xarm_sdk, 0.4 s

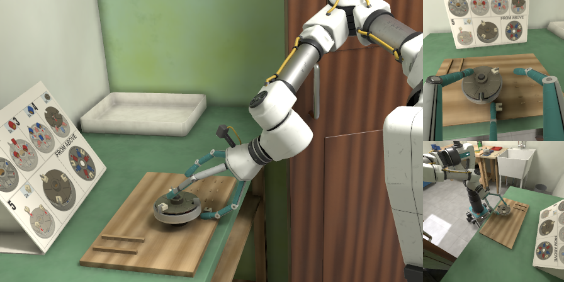R 588 -34 73, 78 24 -58, -2 -91 -41, 109, tips 0 -61 200, 53 30 200, -52 30 200. Base. Camera -205 874 722, 57 -72 -40, -80 -60 -6
arm.set_servo_cartesian([587.7, -33.9, 72.7, -144.9, -44.4, -27.8])
arm.set_gripper_position(528)
arm.move_thumb(0.0, -60.8, 199.9)
arm.move_index(53.2, 30.4, 199.6)
arm.move_middle(-52.3, 29.6, 199.6)
base.move(0.0, 0.0, 0.0)

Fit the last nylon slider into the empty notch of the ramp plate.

arm.set_servo_cartesian([592.8, -53.1, 72.3, -144.9, -44.5, -27.7])
arm.set_gripper_position(539)
arm.move_thumb(0.0, -61.0, 199.9)
arm.move_index(53.7, 30.9, 199.5)
arm.move_middle(-54.3, 32.5, 199.6)
base.move(0.0, -0.1, 0.0)
